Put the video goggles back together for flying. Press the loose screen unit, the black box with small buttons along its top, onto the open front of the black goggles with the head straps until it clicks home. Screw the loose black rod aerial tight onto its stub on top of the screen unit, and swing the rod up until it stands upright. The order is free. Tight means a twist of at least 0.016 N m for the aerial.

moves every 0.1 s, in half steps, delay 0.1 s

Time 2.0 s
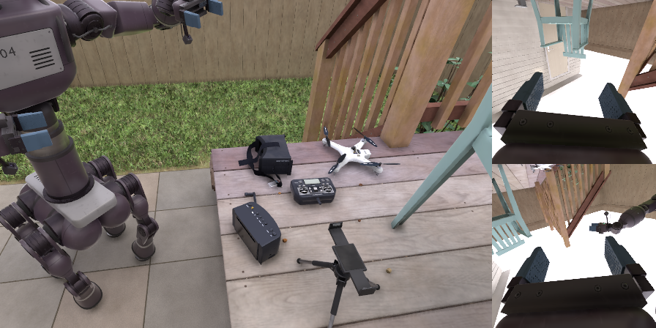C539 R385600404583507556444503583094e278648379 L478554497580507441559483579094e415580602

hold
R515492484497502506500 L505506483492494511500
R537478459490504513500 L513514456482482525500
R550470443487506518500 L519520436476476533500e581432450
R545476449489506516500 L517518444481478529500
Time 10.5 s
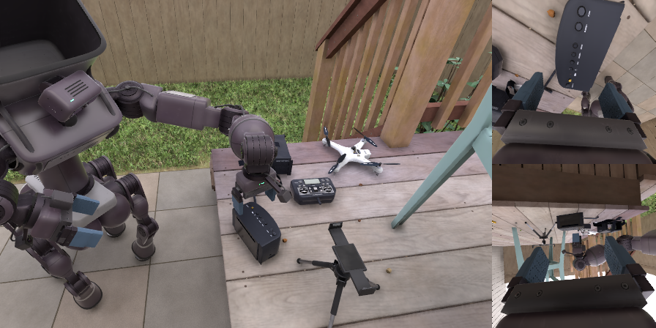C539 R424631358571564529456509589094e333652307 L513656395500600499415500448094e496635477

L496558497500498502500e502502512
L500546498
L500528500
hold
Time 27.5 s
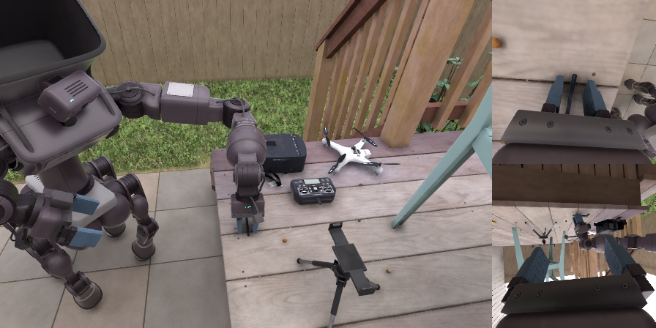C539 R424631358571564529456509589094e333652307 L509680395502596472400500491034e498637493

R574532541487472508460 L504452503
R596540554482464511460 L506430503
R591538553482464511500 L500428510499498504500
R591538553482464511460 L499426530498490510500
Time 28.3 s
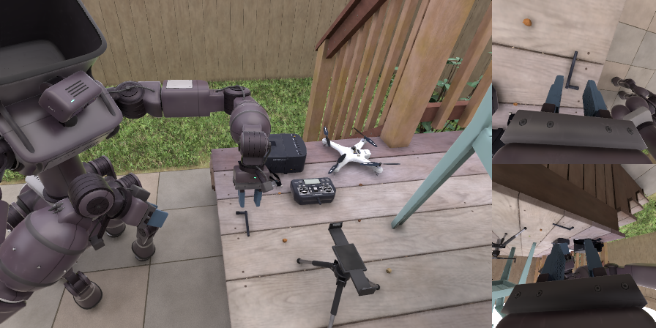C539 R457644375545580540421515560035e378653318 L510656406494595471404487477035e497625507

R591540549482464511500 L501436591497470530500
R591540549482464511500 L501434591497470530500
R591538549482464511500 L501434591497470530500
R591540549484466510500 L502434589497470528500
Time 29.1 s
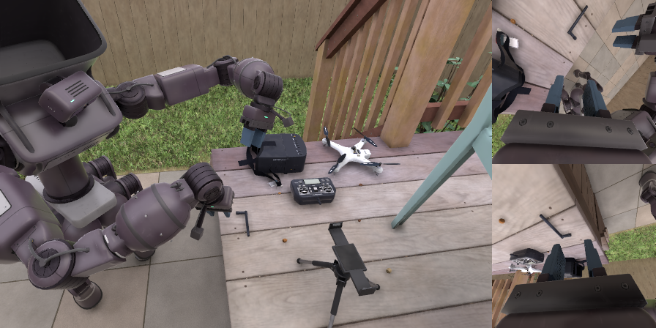C539 R496661396511594533401509507035e415641350 L510628445471586459437450441035e485610539

R571530536487474508500 L503448567498476522500
R558524528489478506500 L501458555499482518500
R536516516493486503500 L500476535500490510500
R515508507 L500492512499496504500
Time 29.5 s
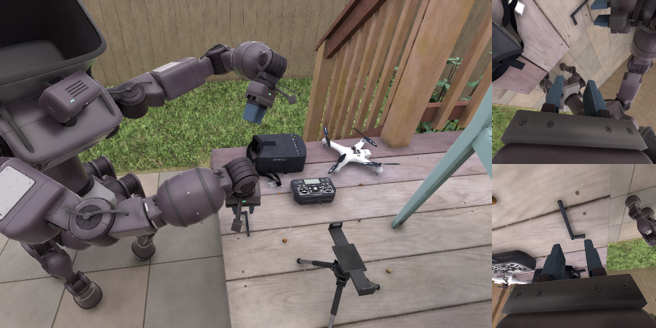C539 R507666401501596528400504492035e425634369 L511619456466582454451443434035e479605546

hold
R500500500
R500498502
L500500500
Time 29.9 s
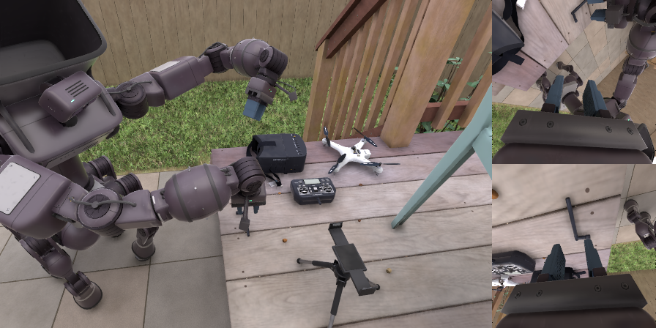C539 R508666402502596527400504491035e425634369 L511619457466581453452442434035e479605547

hold
R501508496498500500500
R501530484495500503500
R503554472493500505500
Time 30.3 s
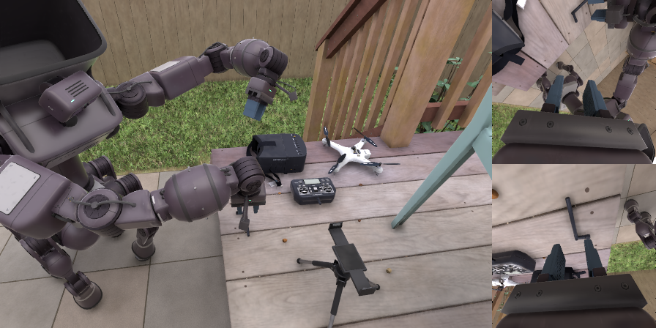C539 R508667401502596526400504491035e425634369 L511619457466582453452442434035e479605547

R503566470491500505500
R502560474493500505500
R500546486495500503500 L498498500
R501532496
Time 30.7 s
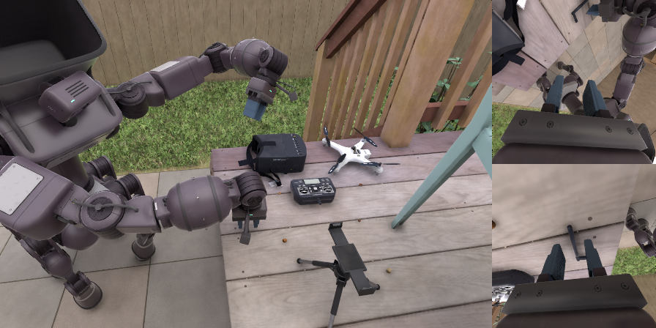C539 R509679396498598522400500491035e425638371 L511619457466582453452442434035e479605547

R500518500
hold
hold
R500506500500500500495
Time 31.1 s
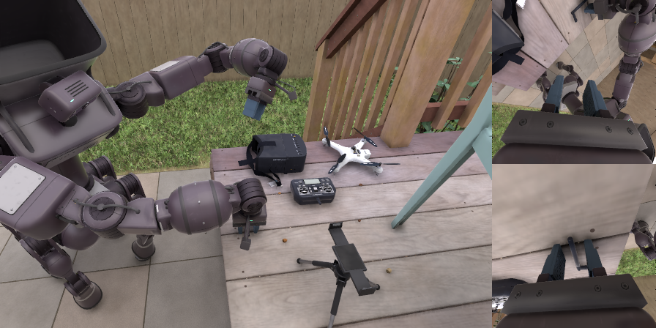C539 R509682396498598521400500491035e425639371 L510619457466582453452442434035e479605547

hold
hold
hold
hold
R500506500500500500495
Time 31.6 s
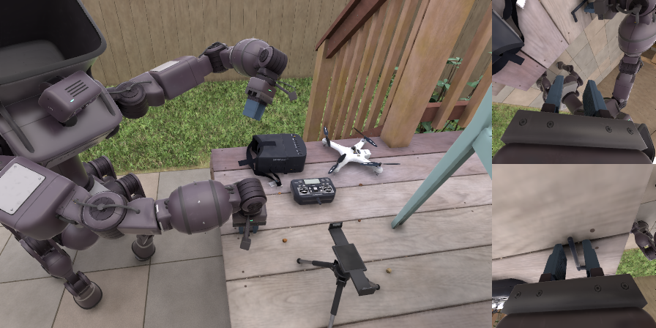C539 R509682396498598521400500491026e425639371 L510619457466582453452442434035e479605547

hold
R502506500500500500495
hold
R500506500502500500495
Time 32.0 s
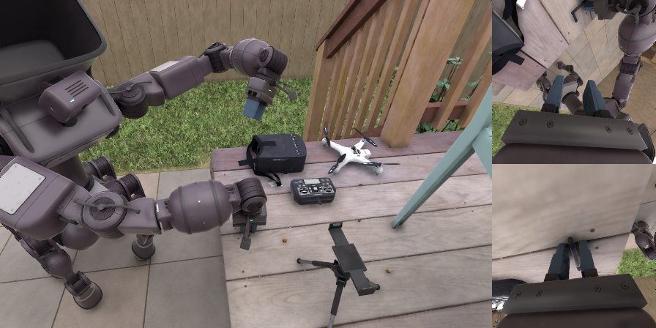C539 R509682396498598521400500491016e425639371 L510619457466582453452442434035e479605547

hold
R500506500502500500495
hold
R500506500500500500497
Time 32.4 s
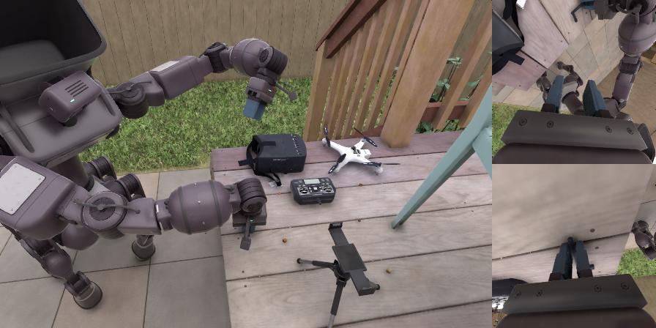C539 R509682396498598521400500491011e425639371 L510619457466582453452442434035e479605547

hold
R500506500500500500497
hold
hold
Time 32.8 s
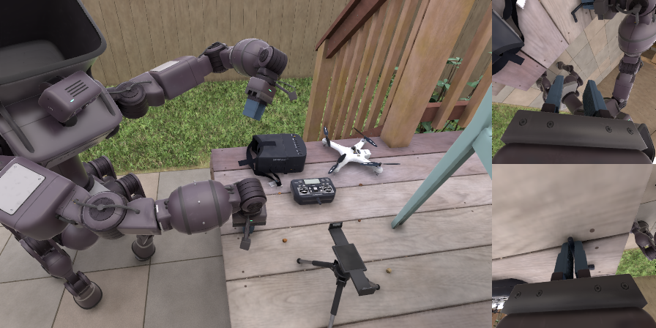C539 R509682396498598521400500491007e425639371 L510619457466582453452442434035e479605547

R500498498
R499470496503496494500
R495438493508490489500
R488418496511484482500
R486424502514480478500
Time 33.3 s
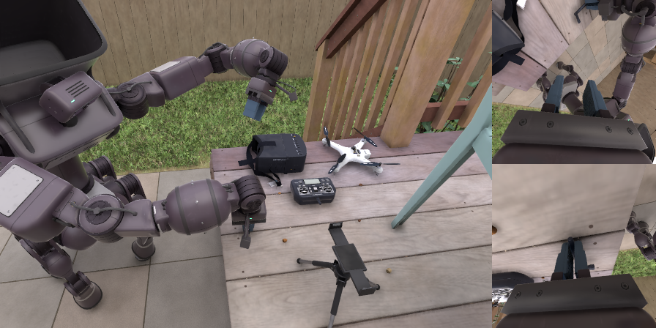C539 R508674395502597524401506487007e423637364 L510619457466582453452442434035e479605547

R487438508516478474500e476510449
R486446510516476474500
R484452512516476474500
R484456514516476474500 L497500495
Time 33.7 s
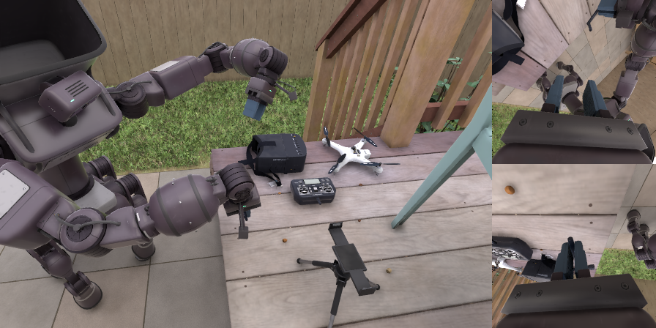C539 R505661396515592535407525473007e418639354 L510619457466582453452442434035e479605547

R484462514516476474500 L482504473
R486462514517476472500 L467504452
R484462514517476472500 L457504440
R483460515517476472500 L457504440
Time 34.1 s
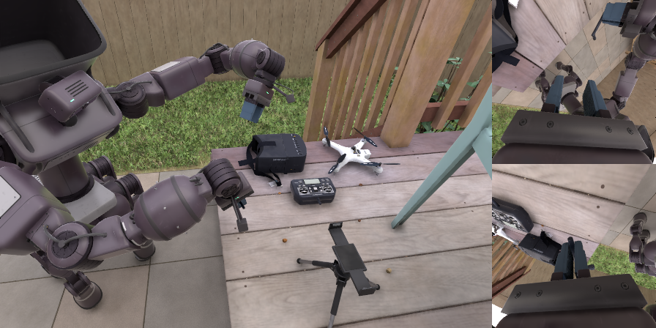C539 R502652399526584548419546463007e413642348 L506619450466582453452442434035e481606544

R483460515516476474500 L457504440
R484460514516476474500 L459504441
R483460515516476474500 L457504440
R481460515517474472500 L457504442
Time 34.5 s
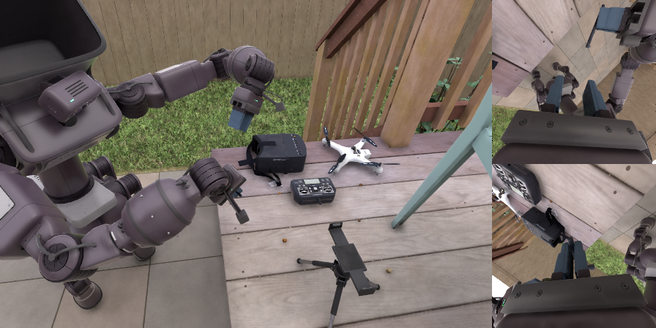C539 R498643402532571563439566456007e410646345 L496620437466582453452442434035e486610537

R482460513517476472500 L457504440500500500500
R482460513516476474500 L459504441e524510451
R481458515516476474500 L457504440e522508451
R484462514516478476500 L462504447e520508455
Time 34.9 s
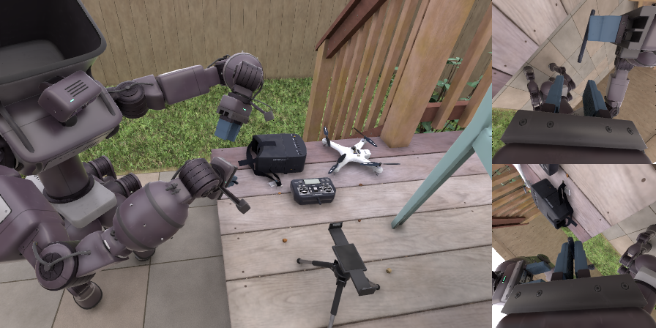C539 R495636404532559574458579456007e409650345 L489621426466582454452443434035e491612527

R489476508511486484500 L475502466500500498500e511502469
Le504500488
hold
hold
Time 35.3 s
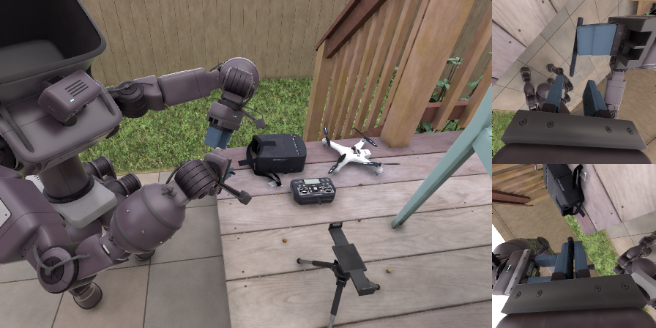C539 R493631406532551580470585458007e408651345 L484621420467582454451443434035e492612523

hold
hold
hold
R500498502
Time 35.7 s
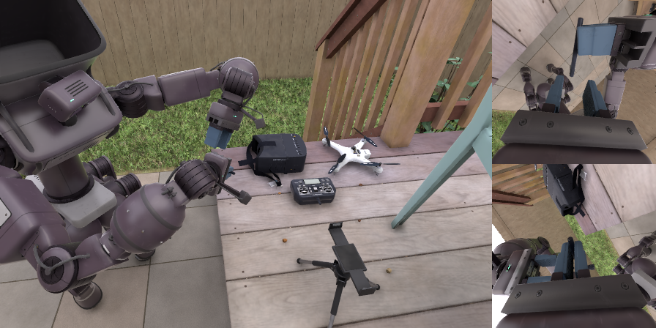C539 R493632406531551580469585458007e408651345 L485621420467582454452443434035e492612523

L502500502
hold
hold
hold
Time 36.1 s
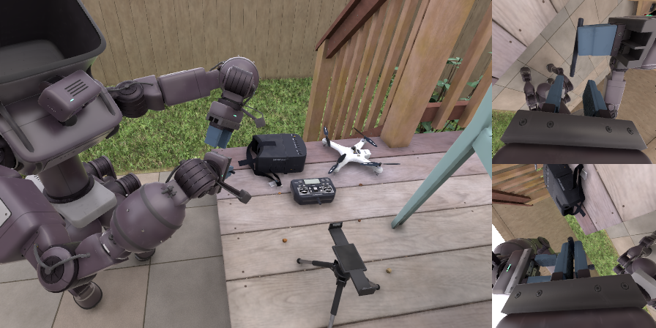C539 R493631406531551580469585458007e408651345 L485621421467582454452443434035e492612523

L498506498
L485526493502496502500
L474546486501494504500
L473550481
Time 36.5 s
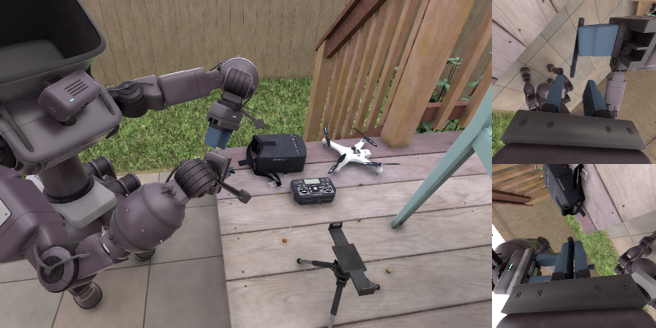C539 R493631406531551580469585458007e408651345 L483624420467582454453443432035e492614523

L481544481500498502500
L483536481
L486534484
L490522488
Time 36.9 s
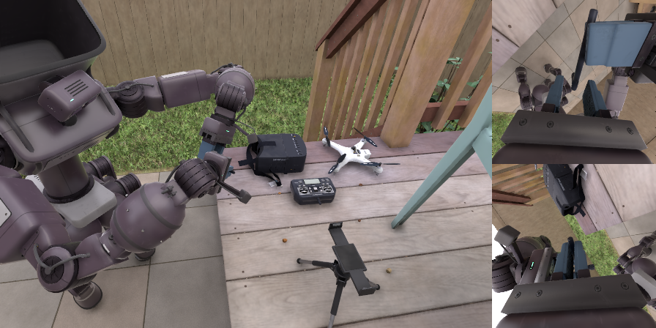C539 R493631406531551580469585458007e408651345 L479633416466582453455442432035e493617521

L497508495
hold
L500498500500500500495
hold
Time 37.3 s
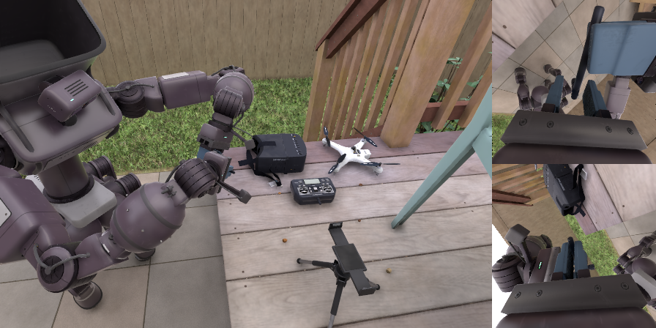C539 R493631406531551580469585458007e408651345 L478635415466582453455442432035e494617521

hold
hold
L500500500500500500495
hold
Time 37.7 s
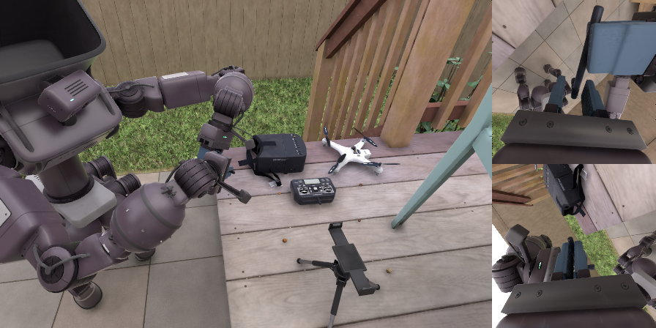C539 R493632406531551580469585458007e408651345 L478635415466582453455442432025e494617521

L500500500500500500495
hold
L500500500500500500495
hold
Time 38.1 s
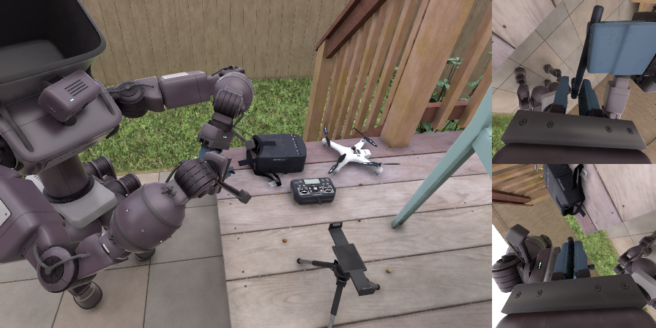C539 R493632406531551580469585458007e408651345 L478635415466582453455442432015e494617521

L500500500500500500495
hold
L500500500500500500497
hold
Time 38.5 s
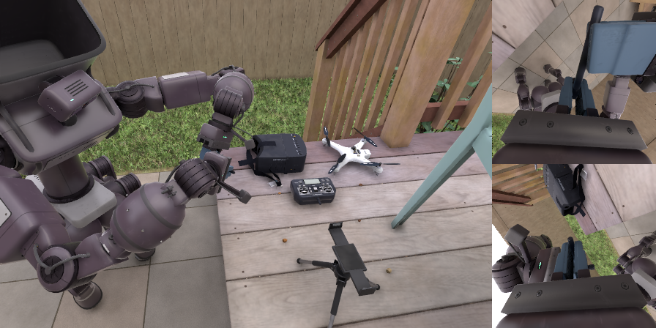C539 R493632406531551580469585458007e408651345 L478635415466582453455442432008e494617521

R500500500500500500528
hold
L500500500500500500497
hold
hold
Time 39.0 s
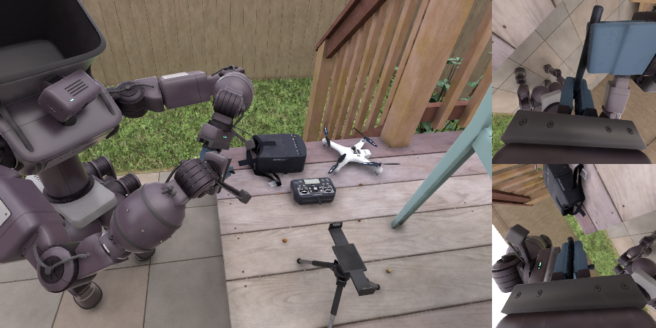C539 R493632406531551580469585458007e408651345 L478635415466582453455442432008e494617521

hold
hold
hold
hold
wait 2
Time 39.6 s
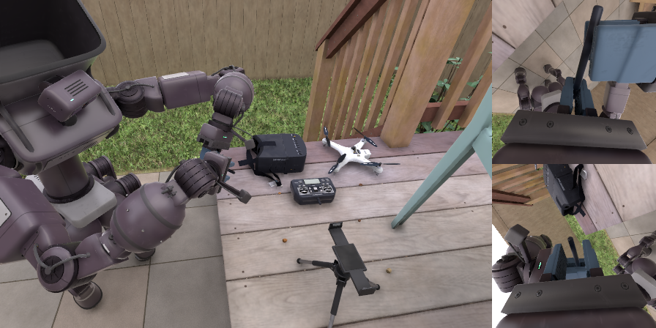C539 R493632406531551580469585458035e408651345 L478635415466582453455442432008e494617521

hold
hold
hold
R500502498 L500502498
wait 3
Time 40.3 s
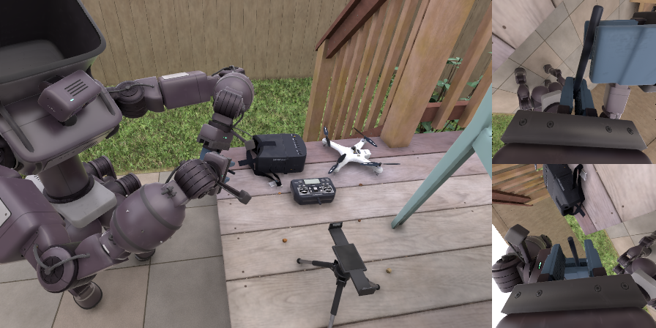C539 R493632406531551580469585458035e408652345 L478635415466582453455442432008e494618521

hold
R489480470
R476462439500500500540 L505500505502496500500
R456454424500500500540 L530502529507474505500
R439468437500500500540 L559504558514450510500
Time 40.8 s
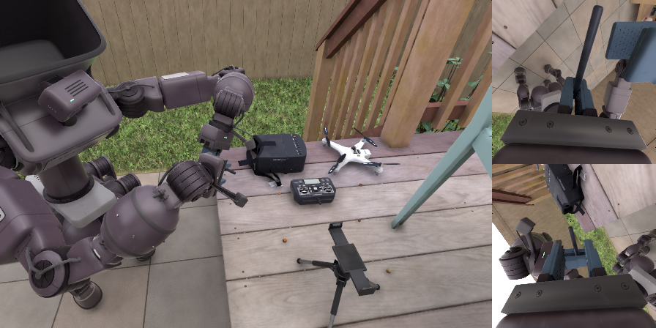C539 R488626396532551580469585458039e405649339 L480635416468582453460443428008e493617523

R418488458500500500540e447524451 L576506577518436511500
R397502471500500500540 L578506578518434511500
R388514482 L576508577518434511500
R387514487 L578508580518434513500
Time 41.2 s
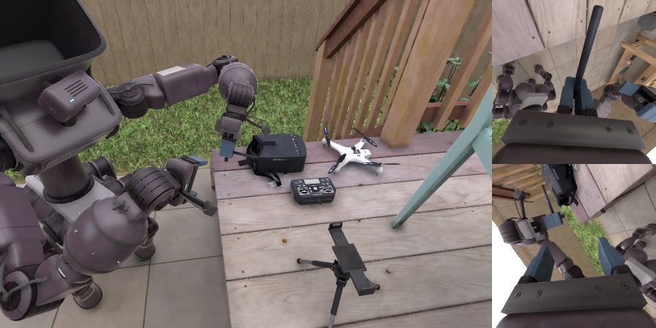C539 R469625390532551580469585458089e392655329 L496637432483586452501451413008e486611538

R385516487 L576506579520434513500
R391514486 L578508580520434511500
R430510493 L578508580520436511500
R472504499 L578508580518436511500
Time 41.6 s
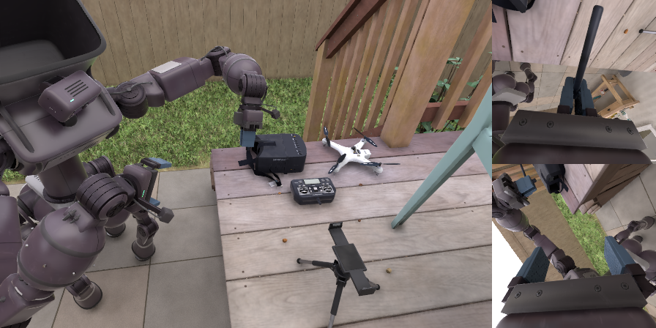C539 R449627388532552579470585457094e377661321 L511638448496591459545465418008e479606546

L578508580518434513500
L576506579520434511500
L574504581520436511500
L574506581520436511500
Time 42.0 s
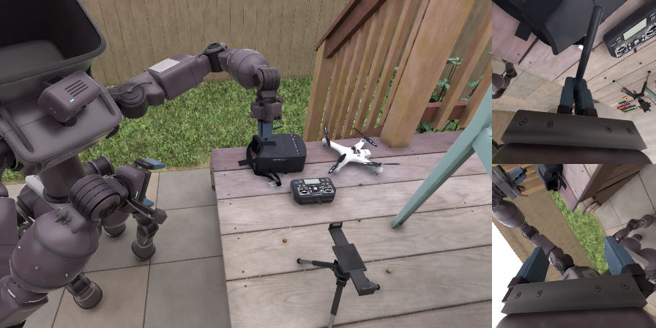C539 R448628388532552580469585457094e377661321 L529639467504596473583482448008e477605549

L574508581518434511500
L574508581518434511500
L574506583520434511500
L574508581520436511500e518512477
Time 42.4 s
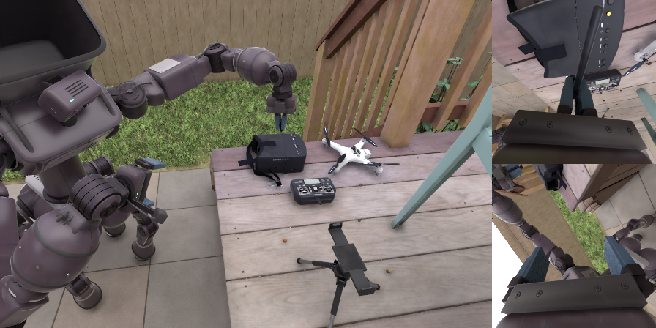C539 R448628388532552580469585457094e377661321 L542640481505599487599493484008e478606548

L571514576518438511500e521514473
L563520571516442511500e523516473
L543542548513460508500e517518481
L521556520508482503500e510514491
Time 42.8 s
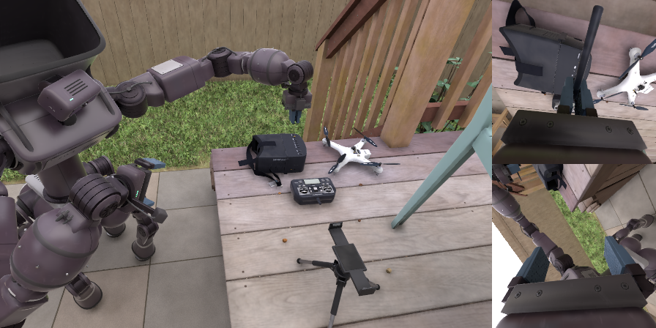C539 R448628388531552580469585457094e377661321 L554647496499600499597501524008e482609543

L505542505e502508500
Le501500504
hold
hold
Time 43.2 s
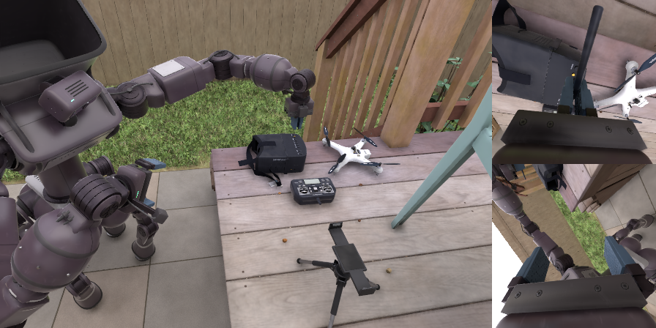C539 R448628388531551580469585457094e377661321 L555650496500600500597500524008e482610543

hold
L501514492
L503524484498500500500
L502528486
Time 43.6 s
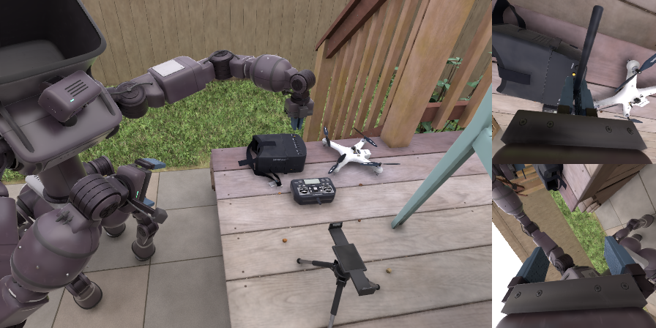C539 R448628388531551580469585457094e377661321 L555653494500600500597500524008e483611542

L501524494
L500518500
L500516500
L500516500
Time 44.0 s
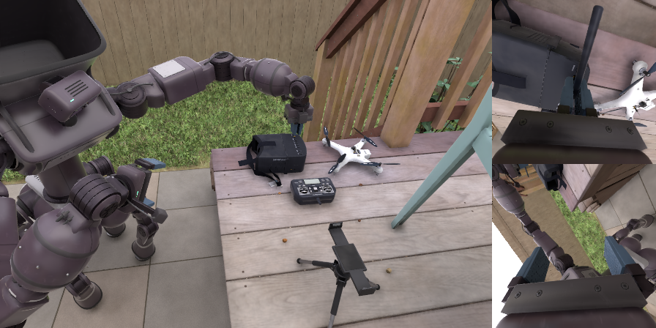C539 R448628388531552580469585457094e377661321 L555657494500600499597500524008e483611542

L500512500500506500500
L500506500500542500500
L500504500500584500500
L500504500500608498500
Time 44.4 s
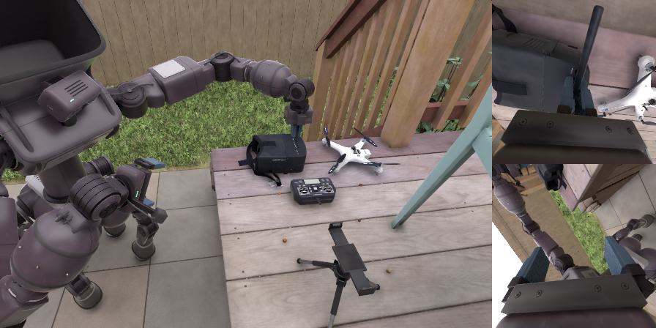C539 R448628388531551580469585457094e377661321 L555658494500600499600500497008e483612542

L502504500500614498500
L502504500500614498500
L502504500500614500500
L500504500500614498500e502496500
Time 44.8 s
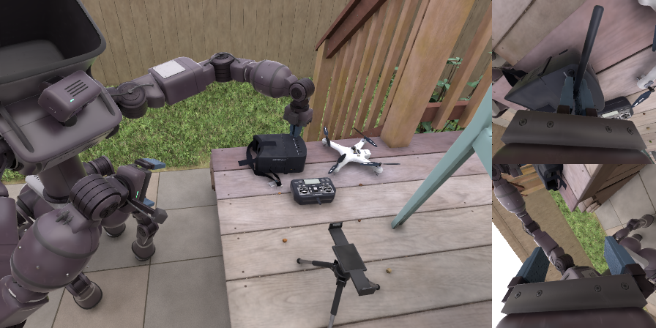C539 R448628388531551580469585457094e377661321 L555658494500600499569499427008e483612542

L502504498500614498500
L502504498500614498500
L502504498500614498500
L500504500500612498500
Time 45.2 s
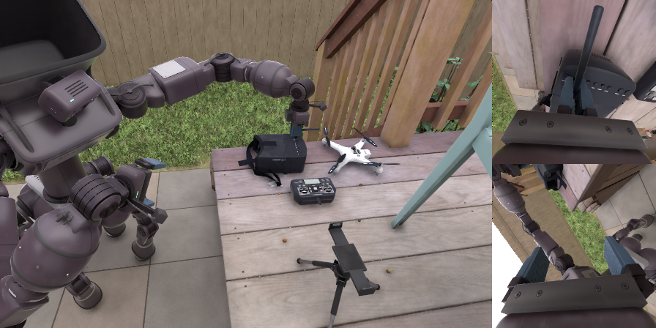C539 R448628388531551580469585457094e377661321 L555658494500600500497500400008e483612542

L500504498500612498500
L500504498498614500500
L500504498498614500500e497492504
L500504500498614498500
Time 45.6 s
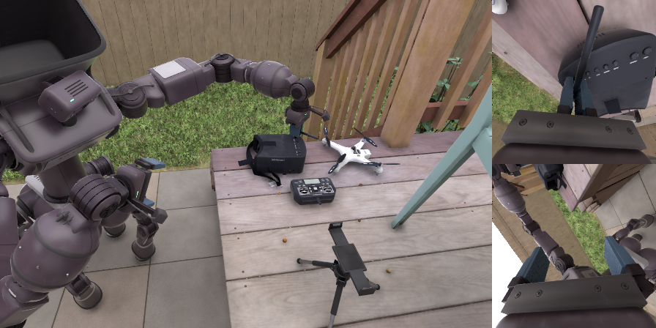C539 R448628388531551580469585457094e377661321 L555658494500600500427500431008e483612542

L498502500498606498500
L500494500500570500500
L500486500500530500500
L500484500
